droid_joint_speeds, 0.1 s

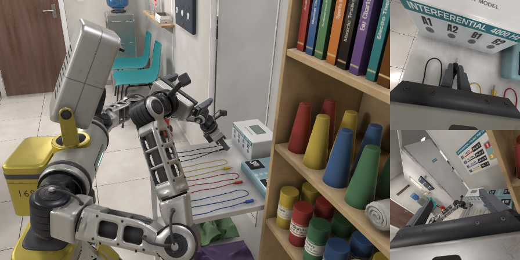R joints 81 16 -29 124 -119 74 59, 370 42 1301, 49 87 -7, 77 -47 -42, 110. L joints 51 73 -55 92 -122 59 39, 533 478 875, 55 17 -82, 29 -96 0, 11. Torso joints 359. Base. Camera 347 -863 1635, 3 89 -45, 100 -4 1

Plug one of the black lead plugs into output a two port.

[0.00, 0.00, 0.00, 0.00, 0.00, 0.00, 0.00, 0.00, 0.08, -0.06, 0.06, -0.43, 0.28, -0.10, -0.62, 1.00, 0.000, 0.000, 0.000, 0.00]
